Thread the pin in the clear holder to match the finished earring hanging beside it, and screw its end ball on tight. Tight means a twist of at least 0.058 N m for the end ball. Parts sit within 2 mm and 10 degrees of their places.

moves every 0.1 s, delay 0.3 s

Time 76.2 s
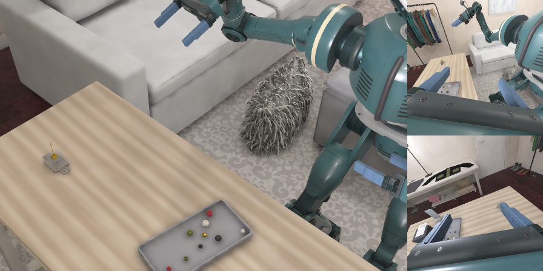C545 R478677519430541441438506578110e524718592 L588697433444525579581533548110e668739405

hold
B500499501
B499496504
B499491508
B498487513
B498482517
B497478521
B497475524
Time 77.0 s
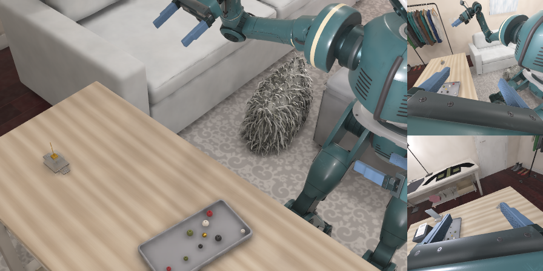C545 R477677518431541440437506577110e520717592 L588697434442524578580534549110e668739408

B497472527
B496469530
B496466533
B496464535
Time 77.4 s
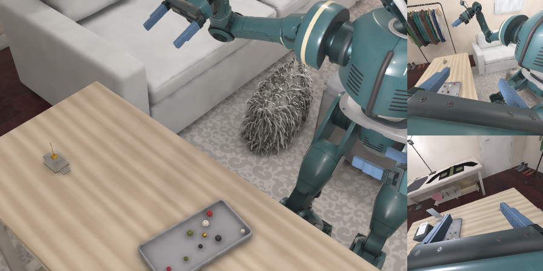C545 R471677515435541436432506573110e509717592 L587697438437525574577534554110e668739418

B496462536
B496461537
B496460538
B496461539
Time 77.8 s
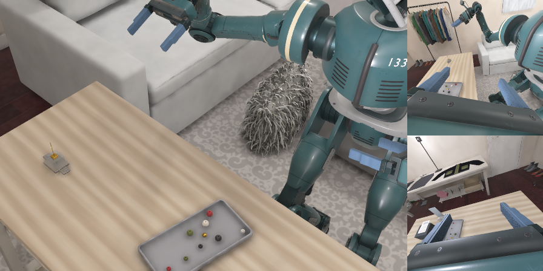C545 R462677510442541430425506566110e492717590 L585697445431525568572534561110e668739433

B495461538
B495462537
B496463535
B496465534
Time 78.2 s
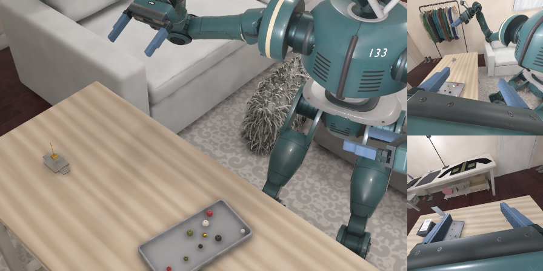C545 R452677503450541424418506557110e473717586 L582697452423525559564533569110e666739450

B496468531
B497471528
B497473526
B497476523
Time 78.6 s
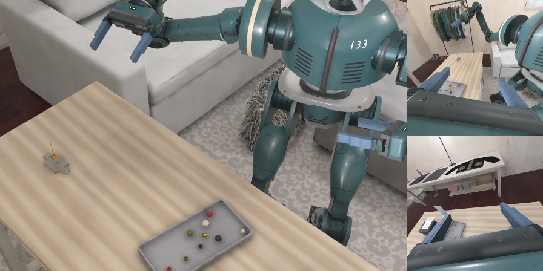C545 R444677496458541419413506548110e457717581 L578697458418525551557533575110e662739465

B497480519
B498485514
B499490510
B499494506
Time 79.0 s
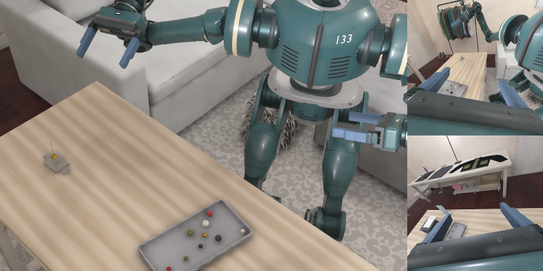C545 R438677490464541416409506542110e446717576 L575697462414525545551534579110e659739474

hold
hold
hold
hold
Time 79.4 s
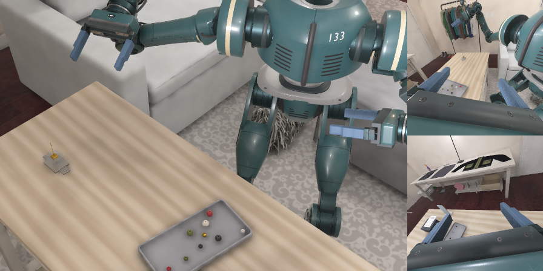C545 R437677488466541415408506539110e443718574 L574697464413525543549533580110e657739477

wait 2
R499501499
R497504497501500498500
R495508495502501496500e500503495
R494512493502501495500e500505492
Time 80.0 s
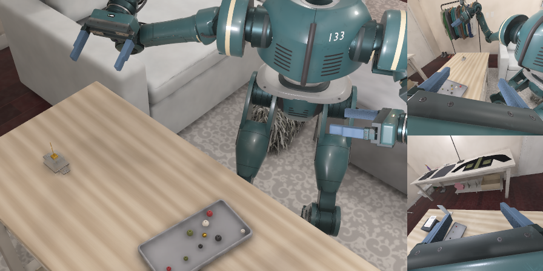C545 R437677488466541415408506540110e443718575 L574697464413525543549534580110e657739477

R493515490502501494500e501507491
R492519487504501492500e500506489
R491522484505501491500e500506486
R492526481505501491500e501508484
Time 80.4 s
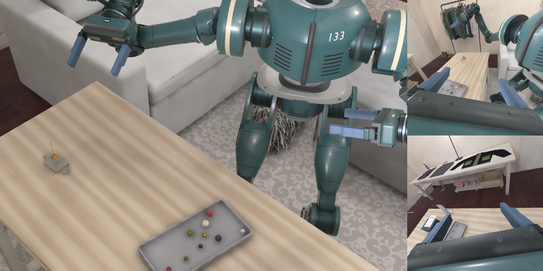C545 R434681485468546417409511541110e443719572 L574697464413525543549533580110e657739477

R494529478506501491500e501507482
R496531476507500490500e501506480
R499532473508500491500e501505477
R502532472509500492500e501503475
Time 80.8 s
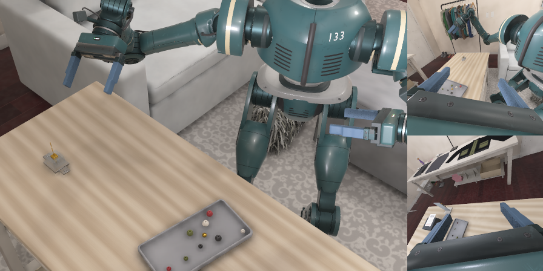C545 R431692478473556421412520544110e443722566 L574697464413525543549534580110e658739477

R505532471510500493500e501500474
R507532471511499494500e502500473
R509530471511499495500e503499472
R510528472511499497500e503496473
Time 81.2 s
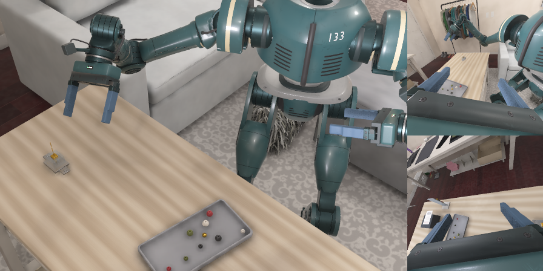C545 R431705466481569430415525547110e444723555 L574697464413525543549533580110e657739477

R511525474511500499500e503494474
R511523477511500500500e503493476
R510519480510500502500e503491477
R508515482510500503500e503489479
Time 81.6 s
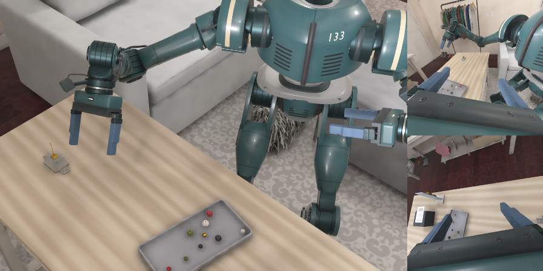C545 R435717454485580442416521550110e445722544 L574697464413525543549534580110e658739477

R506512484509500503500e503489481
R504510487508501503500e503490483
R503508490506501504500e502491487
R502505492505501504500e502492489
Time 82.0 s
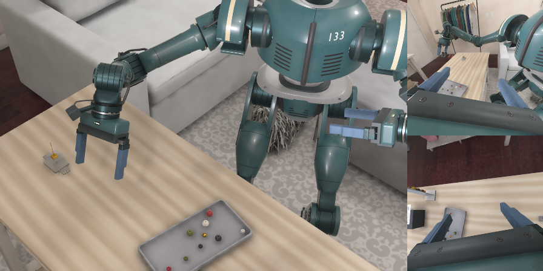C545 R438724447482587454416511553110e446717534 L574697464413525543549534580110e658739477

R501503494504500503500e502493491
R501502496503500502500e501494495
hold
hold
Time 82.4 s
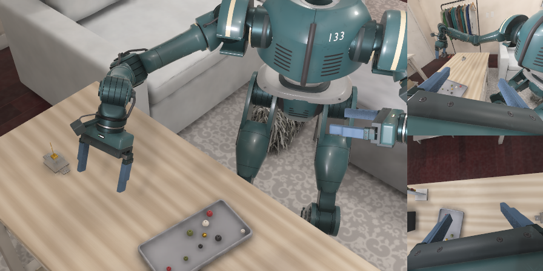C545 R439727443477590462416502554110e448714529 L574697464413525543549533580110e657739477

hold
hold
R510504497500498500460
R522508495500496500460
R537512491500492500460
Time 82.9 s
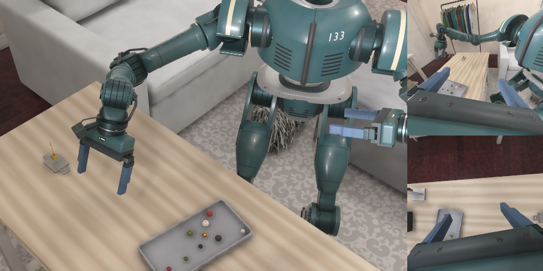C545 R439727443477590463416501554110e448713529 L574697464413525543549534580110e658739477

R546515489500490500460
R552518488500488500460
R555519488500488500460
R556518487500488500460
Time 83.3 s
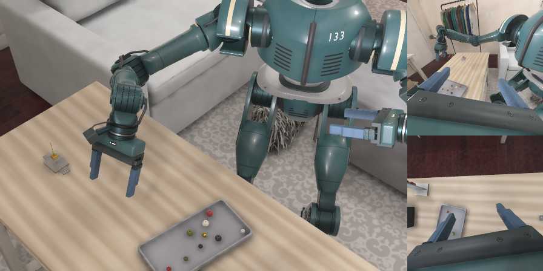C545 R450731440479590461412500548085e450716526 L574697464413525543549533580110e658739477

R556519487500488500460
R555521488500488500466
R552523489500488500500
R547529490500490500500
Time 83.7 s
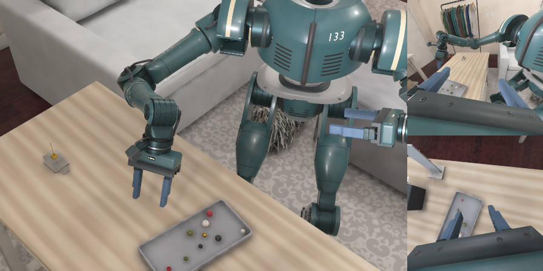C545 R473739435486590458405500532049e456721520 L574697464413525543549533580110e658739477

R539533491500492500500
R525530495500495499500
R514522497500497499500
R506513499
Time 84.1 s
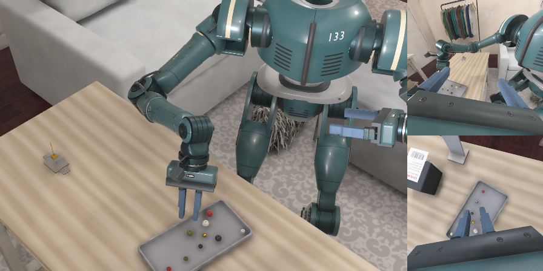C545 R493750430492590457401499517020e463727514 L574697464413525543549534580110e658739477

hold
hold
hold
R498507501
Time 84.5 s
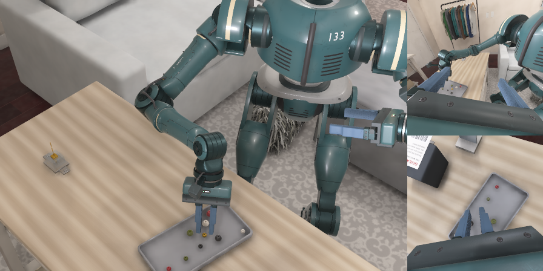C545 R499758429495590457401500513020e465730514 L574697464413525543549534580110e658739477

R496515502500501500500
R494524503
R493528504500502500500
R493525504
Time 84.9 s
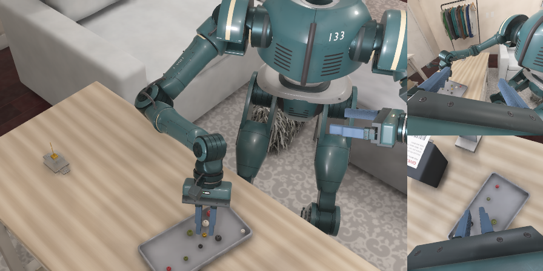C545 R498761430494590457401500513020e465731515 L574697464413525543549534580110e658739477

R495517502
R498509501
hold
hold
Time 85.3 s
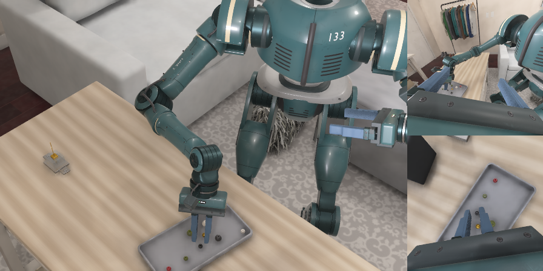C545 R496770431494590457401500515020e464735519 L574697464413525543549533580110e658739477

hold
R500505499
R501510499
R501512499
R501510500
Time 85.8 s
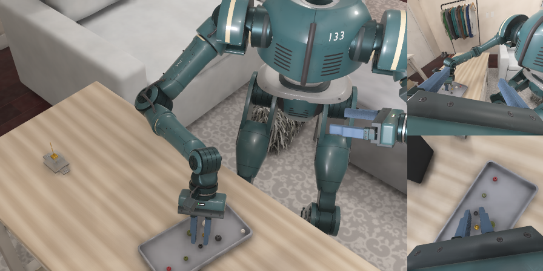C545 R495772431494590457401500515020e464735519 L574697464413525543549534580110e658739477

R501508500
R501505500
R500502500
hold
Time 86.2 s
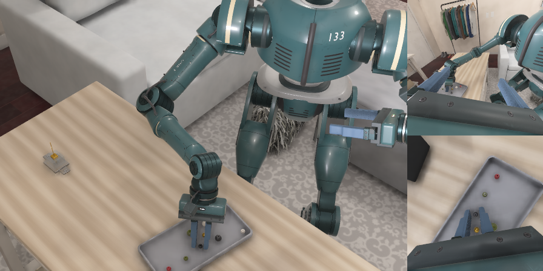C545 R496776431494590457401500515020e465737520 L574697464413525543549533580110e658739477

R500501500500501500497
R500500500
R500500500500500500497
hold
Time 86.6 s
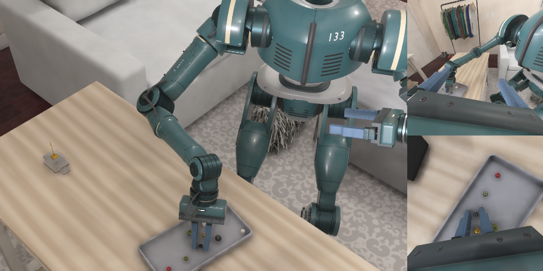C545 R496777431493590457401500516017e465737520 L574697464413525543549534580110e658739477

R500500500500500500497
hold
R500500500500500500497
hold
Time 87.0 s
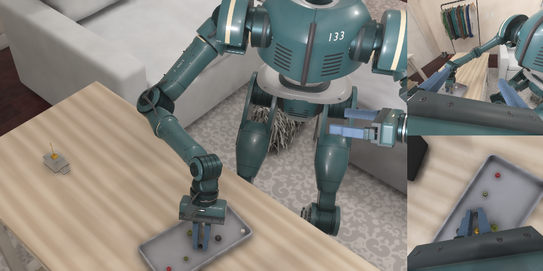C545 R496777431493590457401500516011e465737520 L574697464413525543549533580110e658739477

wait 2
R500497500
R500493500
R500487500
R500482500
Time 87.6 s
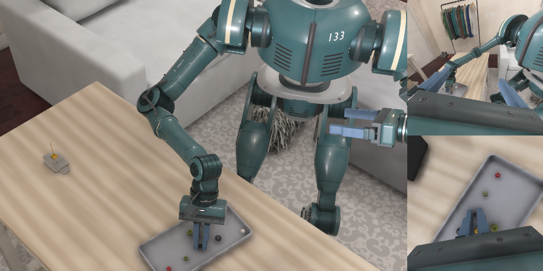C545 R496777431493590457401500516011e465737520 L574697464413525543549533580110e658739477

R500484500
R500492500
hold
hold
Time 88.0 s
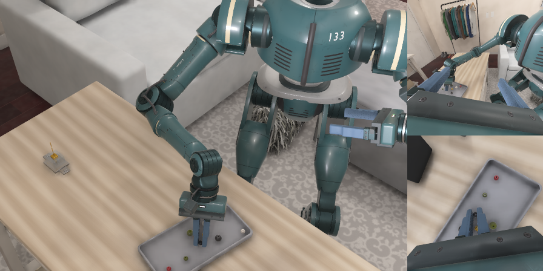C545 R496771431493590457401500516011e464735519 L574697464413525543549533580110e658739477

R494493503500502500500
R487485508500504500500
R478474514500507500500
R473468519500510500500e485491513
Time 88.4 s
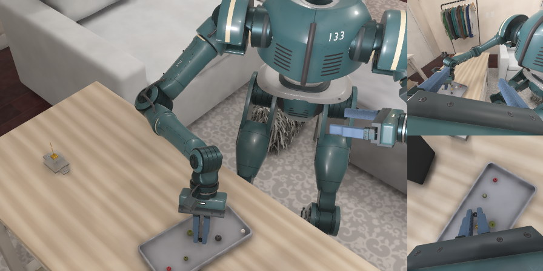C545 R496770431493590457401500516011e464734519 L574697464413525543549533580110e658739477

R467466523500512500500
R463469526501514500500
R459473528501515500500
R457480529500516500500
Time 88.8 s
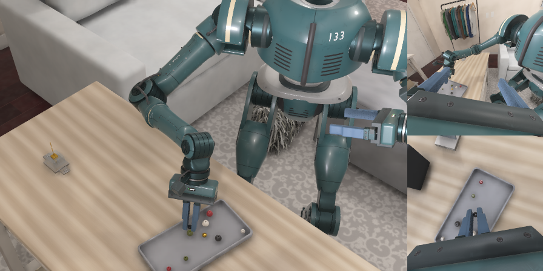C545 R486758437488590458404500527011e457730524 L574697464413525543549534580110e658739477

R455488531500517500500
R454494533500518500500
R453497534501519500500
R453499534501519500500
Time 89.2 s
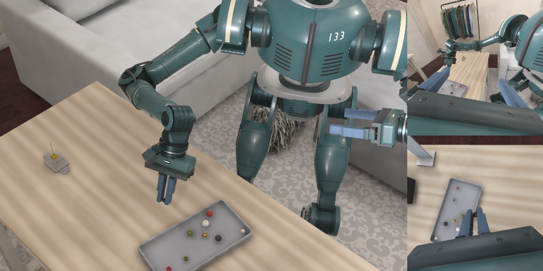C545 R469748449479590461412501548011e449725535 L574697464413524543549533580110e658739477

R453500534501519500500
R454501533500519501500
R454500533500519501500
R454500534500519500500
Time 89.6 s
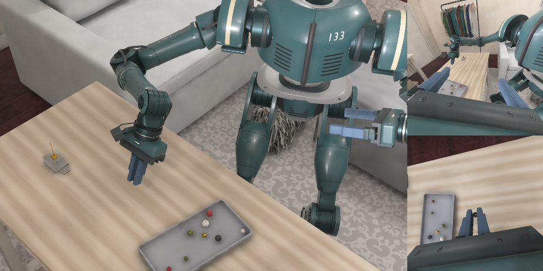C545 R449747463470590469428500570011e443719550 L574697464413524543549533580110e658739477

R454500535501518500500
R454500535501518500500
R454501534500517500500
R455503534500516500500
